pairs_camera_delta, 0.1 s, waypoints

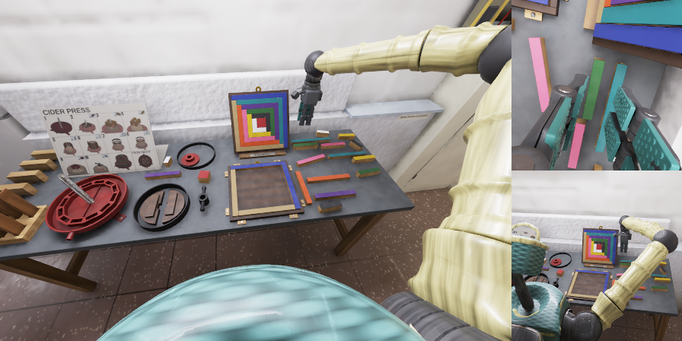R 226 -239 847, 0 69 73, -4 -73 69, 30. Base. Camera 1347, 0 -68 -73

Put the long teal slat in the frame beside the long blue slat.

position x=+72 y=+28 z=+111 rotation rx=+0.5 ry=-0.5 rz=-0.7 | base forward=+0 left=+0 turn_left=+0.0
